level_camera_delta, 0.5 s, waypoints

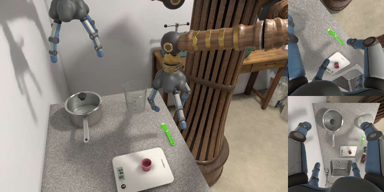R -251 356 748, 0 100 0, 87 0 -50, 195, tips 0 -110 179, 109 0 179, 0 109 179, -109 0 179. L 106 605 691, 2 100 -3, 96 -1 29, 88, tips 0 60 179, 146 0 158, 0 -48 178, -146 0 157. Camera 783, 0 62 78, 100 0 0

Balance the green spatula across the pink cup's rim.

R500500500 L515575481500500500462t500477489i500500500m500516485r500500500
